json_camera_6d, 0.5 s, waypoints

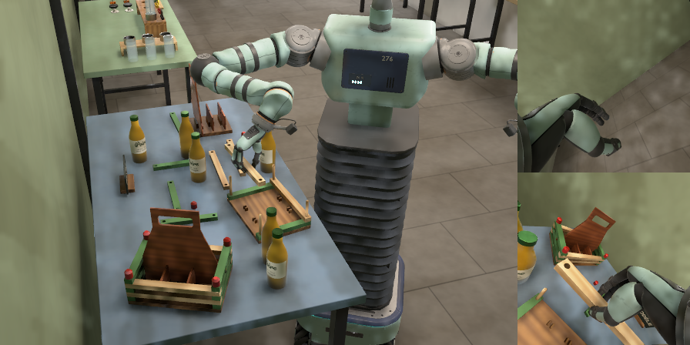R -30 -15 1531, 0 84 55, -89 24 -37, 15, tips 13 23 104, 18 51 105, 3 51 105. L 686 31 1340, 1 84 54, -53 -46 71, 34, tips 13 -16 104, 18 -63 106, 3 -63 105. Base. Camera 1019, -1 -84 -54
{"right": {"position": [-0.030, -0.015, 1.531], "rotation": [0.446, 0.488, -0.750, -0.895, 0.245, -0.373], "gripper": 0.015, "thumb": [0.013, 0.023, 0.104], "index": [0.018, 0.051, 0.105], "middle": [0.003, 0.051, 0.105]}, "left": {"position": [0.686, 0.031, 1.340], "rotation": [-0.847, 0.293, -0.444, -0.532, -0.457, 0.713], "gripper": 0.034, "thumb": [0.013, -0.016, 0.104], "index": [0.018, -0.063, 0.106], "middle": [0.003, -0.063, 0.105]}, "base": [0.000, 0.000, 0.000]}

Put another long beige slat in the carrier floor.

{"right": {"position": [-0.030, 0.069, 1.582], "rotation": [0.439, 0.512, -0.738, -0.898, 0.260, -0.355], "gripper": 0.001, "thumb": [0.015, 0.038, 0.100], "index": [0.017, 0.042, 0.102], "middle": [0.004, 0.047, 0.104]}, "left": {"position": [0.686, 0.031, 1.340], "rotation": [-0.847, 0.293, -0.444, -0.532, -0.457, 0.713], "gripper": 0.035, "thumb": [0.013, -0.015, 0.104], "index": [0.018, -0.063, 0.106], "middle": [0.003, -0.063, 0.105]}, "base": [0.000, 0.000, 0.000]}
